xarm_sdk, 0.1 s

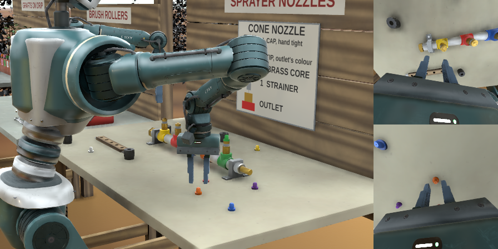R 333 -167 43, 1 0 -100, -78 63 0, 28. L 503 358 171, 1 0 -100, -40 -92 0, 33. Base. Camera -441 -1351 499, 52 83 -21, 85 -53 0
right.set_servo_cartesian([332.9, -167.5, 42.8, -179.8, 0.4, -128.8])
right.set_gripper_position(217)
left.set_servo_cartesian([503.0, 357.6, 171.1, 180.0, -0.4, -23.7])
left.set_gripper_position(252)
base.move(0.0, 0.0, 0.0)

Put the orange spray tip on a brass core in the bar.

right.set_servo_cartesian([332.4, -168.4, 37.8, -179.8, 0.4, -128.8])
left.set_servo_cartesian([503.1, 357.4, 170.9, 180.0, -0.4, -23.7])
base.move(-0.1, -0.1, 0.0)
